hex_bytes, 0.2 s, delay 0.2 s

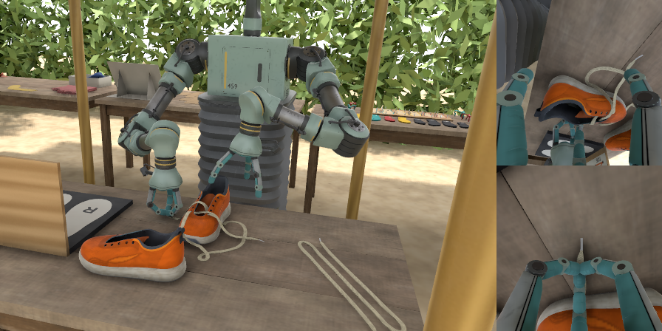R -219 530 1092, 0 100 0, 90 0 44, 0, tips 0 -6 134, 6 5 134, -6 4 134. L -7 425 1109, -15 99 -3, 68 8 -72, 142, tips 0 81 147, 71 -41 146, -71 -41 147. Base. Camera 535, 1 32 95, 100 -5 0

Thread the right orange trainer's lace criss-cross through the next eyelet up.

6CD7746398047FB916FFF8008008008008008008008008007FE7FB800800800800000800800800800800800800800800800800800
